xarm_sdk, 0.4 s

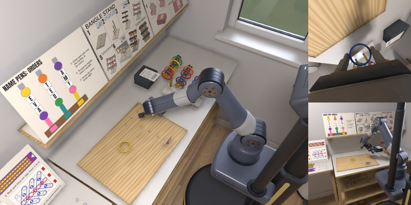R 556 13 921, 16 -65 -75, 94 -12 30, 66. Base. Camera 90 815 2078, 34 -54 -77, -85 -53 0
arm.set_servo_cartesian([555.6, 13.1, 921.5, 157.8, 36.2, 69.0])
arm.set_gripper_position(509)
base.move(0.0, 0.0, 0.0)

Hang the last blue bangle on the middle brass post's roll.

arm.set_servo_cartesian([539.4, -97.2, 943.3, 152.5, 54.5, 68.7])
arm.set_gripper_position(434)
base.move(0.0, -0.1, 0.0)
